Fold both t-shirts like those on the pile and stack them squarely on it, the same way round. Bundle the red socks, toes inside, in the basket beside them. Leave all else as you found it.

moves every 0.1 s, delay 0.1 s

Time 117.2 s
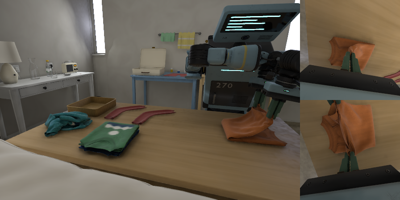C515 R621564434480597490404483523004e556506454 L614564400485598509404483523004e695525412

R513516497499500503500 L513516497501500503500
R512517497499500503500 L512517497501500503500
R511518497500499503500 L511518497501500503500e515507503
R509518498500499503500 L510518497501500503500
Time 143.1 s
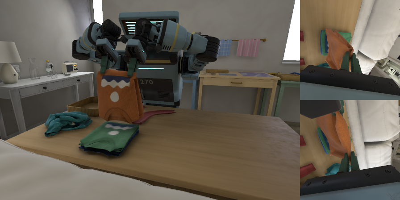C515 R447524423493582444474444421007e399498506 L478525412478583448475444421007e563499451

R494499479496500502500 L493500479496500501500
R493500478495500502500 L493500479495500501500
R493500478495500501500 L493500478495500502500
R493500478495500501500 L493500478495500502500
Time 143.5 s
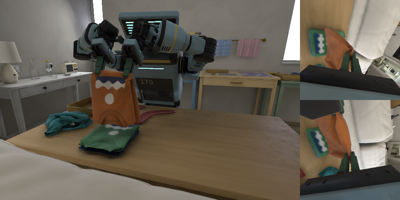C515 R445524414491579439475439425007e401499504 L475524404476579444475439425007e561500451

R493500477495500502500 L493501477496500502500
R493500477495500502500 L493501477495500502500
R494500478495500501500 L492501478495500502500
R494500478495500501500 L493501478495500501500
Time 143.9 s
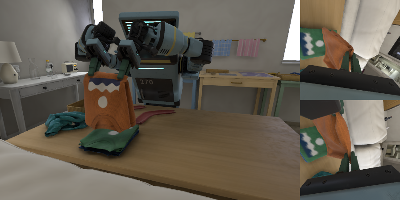C515 R442524404489574434477434429007e404501501 L472525394474575439477434429007e557502451

R493501479495499501500 L493501479495500501500
R494501480495499502500 L493501480496500502500e491502501
R494501481495500502500 L494502481496500502500e492501501
R495504482496500501500 L494504483495500502500
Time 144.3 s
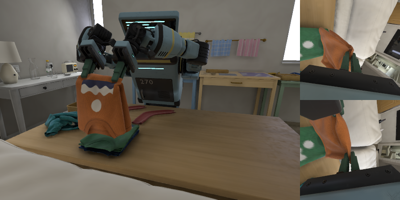C515 R438524395488570429479429433007e407503499 L469525385473570435478429433007e553504451

R495508484496500501500 L495507484495500502500
R495510487496500501500e502503498 L496510487496500501500
R497512490496500501500e501506497 L497513490497500501500
R498510493e500506499 L497511493498500501500
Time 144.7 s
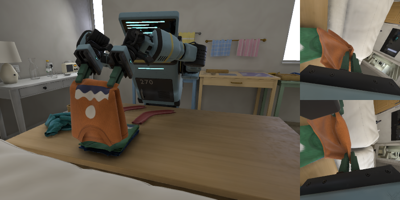C515 R436529388487565425480424438007e410506497 L467530378471566430479425438007e550507451

R499508495 L498507495498500501500
R499503498499500500500
hold
hold
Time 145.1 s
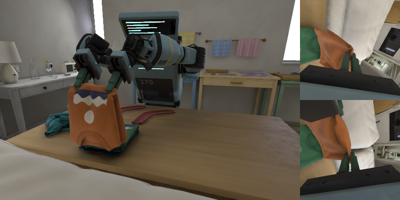C515 R436531387487564424480424439007e410507496 L466532377471564429480424439007e549508451

hold
hold
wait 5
R499503498 L499504497
R498507497 L498508495
